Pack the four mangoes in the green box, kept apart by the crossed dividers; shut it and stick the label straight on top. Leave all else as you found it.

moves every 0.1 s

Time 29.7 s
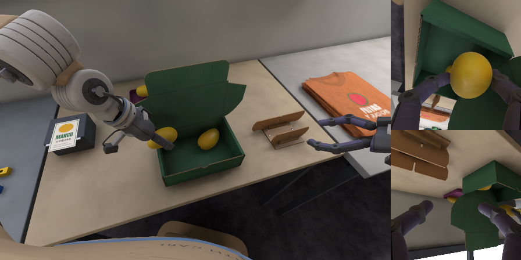C553 R580588313440562551435500424064t500460646i500540647e638518229 L483598314541589521433513573049t500553648i500488644e401530311 E513552

L533500509507488502500e558475518
L523499507505492501500e543482508
L511499504503495500500
L502499501501498500500
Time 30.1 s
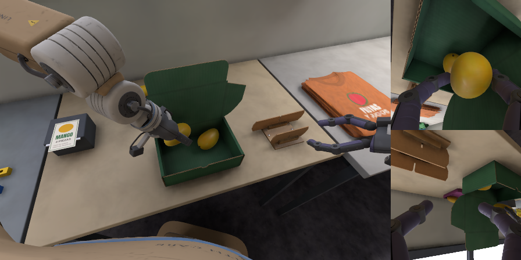C553 R580588313440562551435500424064t500460646i500540647e638518229 L492599317537588531425508566049t500553648i500488644e420521316 E513552

hold
hold
L499498499
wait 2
L498498500
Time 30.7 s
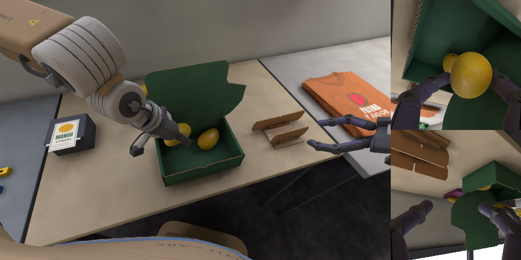C553 R580588313440562551435500424064t500460646i500540647e638518229 L492599317536588530425508566049t500553648i500488644e420521316 E513552

hold
hold
hold
L497506503
